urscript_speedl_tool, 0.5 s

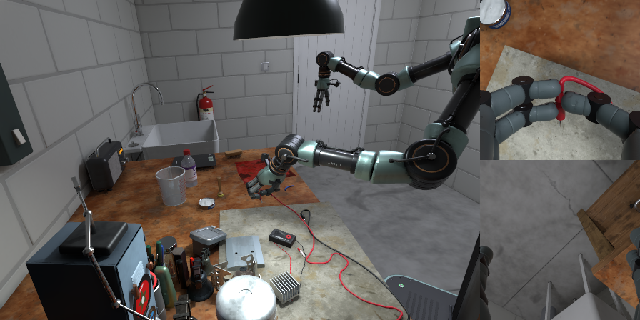R 415 317 1428, 0 100 0, -60 0 -80, 126, tips 0 -75 146, 12 74 147, -12 74 147. L 35 469 806, -39 83 40, 89 23 38, 1, tips 0 10 129, 12 -7 130, -12 -9 130. Camera 1410, -2 39 92, 100 6 0

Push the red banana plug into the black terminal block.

speedl(in_tool([-0.001, 0.001, 0.000, 0.00, 0.00, 0.00]), a=5) # right
rq_move(0) # right
set_thumb([0.000, 0.000, 0.000]) # right
set_index([0.000, 0.000, 0.000]) # right
set_middle([0.000, 0.000, 0.000]) # right
speedl(in_tool([-0.050, 0.012, -0.027, 0.39, 0.73, -0.40]), a=5) # left
rq_move(255) # left
set_thumb([0.000, 0.000, 0.000]) # left
set_index([0.000, 0.000, 0.000]) # left
set_middle([0.000, 0.000, 0.000]) # left
